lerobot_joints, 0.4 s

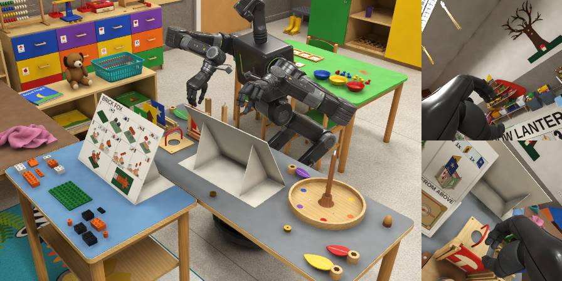R joints 113 8 -88 113 63 -91 87, 433 81 919, 8 -6 -100, 96 29 6, 18, tips 15 30 124, 23 64 125, 7 64 126, -10 40 66, -22 39 59. L joints 144 104 -108 140 24 -73 65, 442 476 1072, 67 37 -64, -56 -31 -77, 46, tips 15 -16 124, 24 -77 125, 6 -77 125, -10 -41 66, -22 -39 60. Torso joints 171. Base. Camera 1268 1744 1812, -41 -76 -51, -88 47 2
{"right_j1.pos": 113.4, "right_j2.pos": 8.4, "right_j3.pos": -88.5, "right_j4.pos": 113.3, "right_j5.pos": 62.8, "right_j6.pos": -90.9, "right_j7.pos": 87.1, "right_grip.pos": 19, "right_thumb_x.pos": 14.7, "right_thumb_y.pos": 30.4, "right_thumb_z.pos": 124.4, "right_index_x.pos": 23.4, "right_index_y.pos": 63.5, "right_index_z.pos": 125.3, "right_middle_x.pos": 6.6, "right_middle_y.pos": 63.6, "right_middle_z.pos": 125.7, "right_ring_x.pos": -9.8, "right_ring_y.pos": 40.4, "right_ring_z.pos": 66.2, "right_little_x.pos": -21.6, "right_little_y.pos": 38.7, "right_little_z.pos": 59.1, "left_j1.pos": 144.0, "left_j2.pos": 103.9, "left_j3.pos": -107.8, "left_j4.pos": 140.1, "left_j5.pos": 24.3, "left_j6.pos": -72.5, "left_j7.pos": 64.6, "left_grip.pos": 48, "left_thumb_x.pos": 15.0, "left_thumb_y.pos": -16.0, "left_thumb_z.pos": 124.3, "left_index_x.pos": 23.8, "left_index_y.pos": -77.1, "left_index_z.pos": 125.2, "left_middle_x.pos": 6.4, "left_middle_y.pos": -77.5, "left_middle_z.pos": 125.1, "left_ring_x.pos": -9.6, "left_ring_y.pos": -40.7, "left_ring_z.pos": 65.9, "left_little_x.pos": -21.5, "left_little_y.pos": -39.3, "left_little_z.pos": 59.6, "t1.pos": 171.2, "forward.pos": 0.0, "left.pos": 0.0, "turn_left.pos": 0.0}

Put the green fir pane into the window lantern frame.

{"right_j1.pos": 114.8, "right_j2.pos": 16.2, "right_j3.pos": -86.7, "right_j4.pos": 106.3, "right_j5.pos": 66.0, "right_j6.pos": -85.2, "right_j7.pos": 74.5, "right_grip.pos": 21, "right_thumb_x.pos": 14.7, "right_thumb_y.pos": 29.6, "right_thumb_z.pos": 124.4, "right_index_x.pos": 23.4, "right_index_y.pos": 64.5, "right_index_z.pos": 125.3, "right_middle_x.pos": 6.6, "right_middle_y.pos": 64.6, "right_middle_z.pos": 125.7, "right_ring_x.pos": -9.9, "right_ring_y.pos": 40.5, "right_ring_z.pos": 66.3, "right_little_x.pos": -21.5, "right_little_y.pos": 39.4, "right_little_z.pos": 58.9, "left_j1.pos": 144.0, "left_j2.pos": 103.9, "left_j3.pos": -107.8, "left_j4.pos": 140.0, "left_j5.pos": 24.4, "left_j6.pos": -72.5, "left_j7.pos": 64.5, "left_grip.pos": 48, "left_thumb_x.pos": 14.8, "left_thumb_y.pos": -15.9, "left_thumb_z.pos": 124.3, "left_index_x.pos": 24.1, "left_index_y.pos": -77.8, "left_index_z.pos": 125.2, "left_middle_x.pos": 6.4, "left_middle_y.pos": -78.2, "left_middle_z.pos": 125.0, "left_ring_x.pos": -9.6, "left_ring_y.pos": -40.7, "left_ring_z.pos": 66.0, "left_little_x.pos": -21.4, "left_little_y.pos": -39.0, "left_little_z.pos": 59.3, "t1.pos": 171.0, "forward.pos": 0.0, "left.pos": 0.2, "turn_left.pos": 0.0}
